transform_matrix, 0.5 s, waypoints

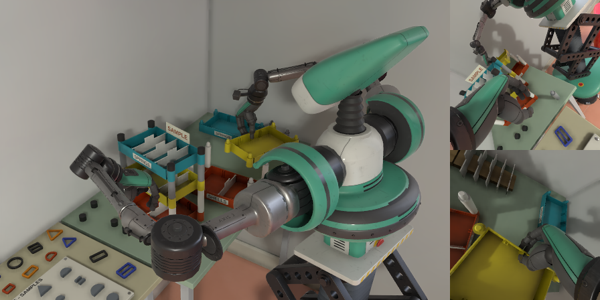R 546 -200 114, -39 4 -92, 92 -7 -39, 7, tips 15 35 124, 23 58 125, 7 58 125, -10 41 57, -22 41 52. L 381 381 196, 0 -10 -99, 12 99 -10, 24, tips 15 -27 124, 24 -66 126, 6 -67 125, -10 -41 66, -22 -39 59. Base. Camera -424 909 978, 59 -60 -53, -70 -72 3
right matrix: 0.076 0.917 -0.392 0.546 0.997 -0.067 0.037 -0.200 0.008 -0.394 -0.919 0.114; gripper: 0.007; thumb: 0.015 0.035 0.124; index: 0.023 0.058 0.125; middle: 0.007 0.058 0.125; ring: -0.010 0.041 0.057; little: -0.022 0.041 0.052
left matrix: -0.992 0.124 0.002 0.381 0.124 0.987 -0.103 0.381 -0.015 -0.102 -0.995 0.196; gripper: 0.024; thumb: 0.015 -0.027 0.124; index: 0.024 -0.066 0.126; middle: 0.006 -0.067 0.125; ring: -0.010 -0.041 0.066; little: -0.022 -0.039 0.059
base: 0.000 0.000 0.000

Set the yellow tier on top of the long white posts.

right matrix: 0.432 0.824 -0.367 0.539 0.902 -0.392 0.182 -0.186 0.006 -0.410 -0.912 0.175; gripper: 0.000; thumb: 0.017 0.052 0.118; index: 0.022 0.050 0.122; middle: 0.005 0.049 0.121; ring: -0.010 0.042 0.056; little: -0.021 0.042 0.051
left matrix: -0.992 0.124 0.003 0.381 0.123 0.987 -0.103 0.381 -0.015 -0.102 -0.995 0.195; thumb: 0.016 -0.027 0.124; little: -0.021 -0.039 0.059
